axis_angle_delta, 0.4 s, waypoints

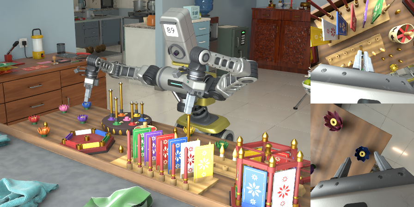R 327 -452 66, 14 -15 -98, -73 -68 0, 70. L 498 382 210, 18 -11 -98, -53 -85 0, 7. Base. Camera 1665 1308 680, -70 -66 -29, -68 73 -1

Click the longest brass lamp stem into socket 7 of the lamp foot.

right position: 0.0 0.0 0.0; rotation: 0.55 0.17 0.82 0.2
left position: -0.3 -1.7 4.6; rotation: -0.12 -0.14 -0.98 2.5; gripper: 0.0
base: 0.0 0.0 0.0
